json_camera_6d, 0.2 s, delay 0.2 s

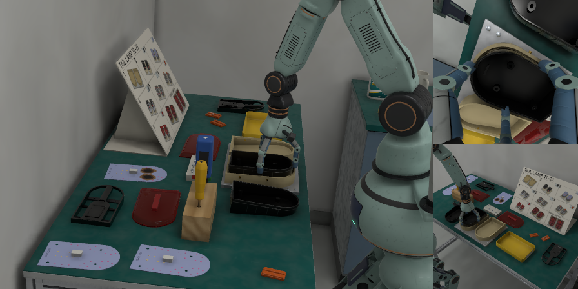R 170 51 1899, -6 92 39, -99 -10 8, 121, tips 0 -66 148, 61 34 147, -60 34 147. Base. Camera 871, 6 -91 -40
{"arm": {"position": [0.170, 0.051, 1.899], "rotation": [-0.113, 0.387, -0.915, -0.992, -0.097, 0.082], "gripper": 0.121, "thumb": [0.000, -0.066, 0.148], "index": [0.061, 0.034, 0.147], "middle": [-0.060, 0.034, 0.147]}, "base": [0.000, 0.000, 0.000]}

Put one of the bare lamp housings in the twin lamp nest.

{"arm": {"position": [0.169, 0.067, 1.906], "rotation": [-0.113, 0.387, -0.915, -0.992, -0.100, 0.080], "gripper": 0.103, "thumb": [0.000, -0.023, 0.144], "index": [0.000, 0.000, 0.133], "middle": [0.000, 0.000, 0.133]}, "base": [0.000, 0.000, 0.000]}
